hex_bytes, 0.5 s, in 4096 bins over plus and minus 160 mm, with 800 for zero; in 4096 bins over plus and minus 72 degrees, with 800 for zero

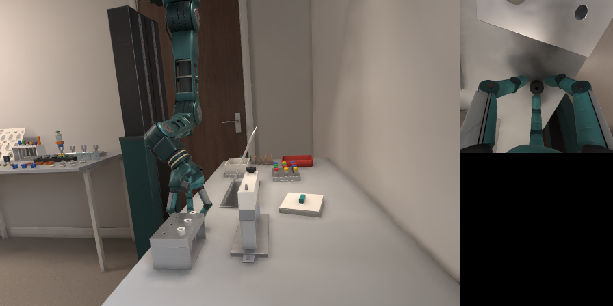R -131 298 668, 0 100 0, -93 0 37, 37, tips 0 -27 152, 23 13 152, -24 14 152. Base. Camera 317, -1 18 98, 100 7 0

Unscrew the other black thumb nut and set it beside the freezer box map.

7465F54738018048B1BBA8007F980D80680080C800800800800800800
